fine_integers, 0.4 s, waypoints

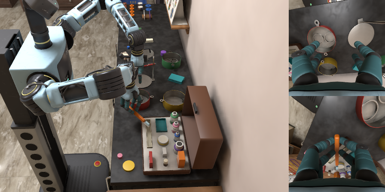R 393 -30 102, 8 -11 -99, 79 62 -1, 7, tips 18 -11 131, 19 12 131, -19 12 131, -19 -11 131. L 427 180 144, 0 0 -100, 14 99 0, 83, tips 19 50 131, 19 -50 131, -19 -50 131, -19 50 131. Base. Camera 412 -935 1013, 3 74 -68, 100 -4 0
39346,-2971,10248,13198,27156,-979,665,1843,-1086,13067,1857,1198,13077,-1857,1172,13084,-1857,-1116,13053,42678,18017,14353,-2201,-31337,14,8305,1886,4962,13139,1857,-4963,13147,-1857,-4955,13105,-1857,4984,13130,0,0,0

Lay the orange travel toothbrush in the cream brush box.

43954,-5750,9720,18751,23808,-1351,0,1842,-114,12653,1857,-389,12351,-1857,-411,12358,-1857,354,12346,42687,18016,14357,-2202,-31337,25,8358,1882,4983,13136,1857,-5000,13142,-1857,-4992,13100,-1857,5020,13125,-3,-24,3
